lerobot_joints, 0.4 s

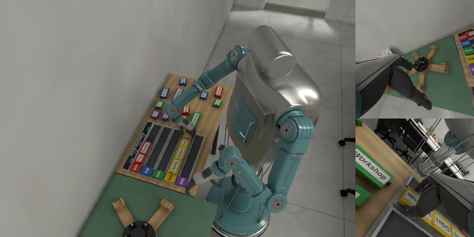R joints 20 33 -37 73 69 -95 -127, 294 -268 31, 1 0 -100, -80 60 -1, 29, tips 15 17 124, 15 76 125, 7 45 63. L joints 19 25 -11 136 21 -109 27, 402 237 323, 0 0 -100, -100 0 0, 96, tips 15 12 123, 21 -106 124, 4 -106 125. Torso joints 470. Base. Camera 655 804 1450, -18 -64 -75, -96 29 -2
{"right_j1.pos": 20.0, "right_j2.pos": 33.0, "right_j3.pos": -36.8, "right_j4.pos": 73.4, "right_j5.pos": 69.0, "right_j6.pos": -94.7, "right_j7.pos": -126.6, "right_grip.pos": 30, "right_thumb_x.pos": 14.7, "right_thumb_y.pos": 16.7, "right_thumb_z.pos": 124.3, "right_index_x.pos": 15.1, "right_index_y.pos": 76.1, "right_index_z.pos": 125.3, "right_middle_x.pos": 6.6, "right_middle_y.pos": 44.9, "right_middle_z.pos": 62.9, "left_j1.pos": 19.0, "left_j2.pos": 25.5, "left_j3.pos": -10.7, "left_j4.pos": 136.1, "left_j5.pos": 20.7, "left_j6.pos": -109.1, "left_j7.pos": 26.8, "left_grip.pos": 100, "left_thumb_x.pos": 15.2, "left_thumb_y.pos": 12.0, "left_thumb_z.pos": 123.1, "left_index_x.pos": 21.2, "left_index_y.pos": -105.7, "left_index_z.pos": 124.2, "left_middle_x.pos": 4.1, "left_middle_y.pos": -106.2, "left_middle_z.pos": 125.3, "t1.pos": 469.9, "forward.pos": 0.0, "left.pos": 0.0, "turn_left.pos": 0.0}

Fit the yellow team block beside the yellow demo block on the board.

{"right_j1.pos": 20.1, "right_j2.pos": 32.5, "right_j3.pos": -37.1, "right_j4.pos": 72.1, "right_j5.pos": 68.7, "right_j6.pos": -94.1, "right_j7.pos": -127.3, "right_grip.pos": 14, "right_thumb_x.pos": 16.0, "right_thumb_y.pos": 32.3, "right_thumb_z.pos": 122.1, "right_index_x.pos": 16.4, "right_index_y.pos": 60.7, "right_index_z.pos": 122.5, "right_middle_x.pos": 6.6, "right_middle_y.pos": 44.4, "right_middle_z.pos": 63.6, "left_j1.pos": 19.0, "left_j2.pos": 25.5, "left_j3.pos": -10.7, "left_j4.pos": 136.1, "left_j5.pos": 20.7, "left_j6.pos": -109.1, "left_j7.pos": 26.8, "left_grip.pos": 100, "left_thumb_x.pos": 15.2, "left_thumb_y.pos": 12.0, "left_thumb_z.pos": 123.1, "left_index_x.pos": 21.2, "left_index_y.pos": -105.7, "left_index_z.pos": 124.2, "left_middle_x.pos": 4.1, "left_middle_y.pos": -106.2, "left_middle_z.pos": 125.3, "t1.pos": 469.8, "forward.pos": 0.2, "left.pos": -0.1, "turn_left.pos": 0.0}
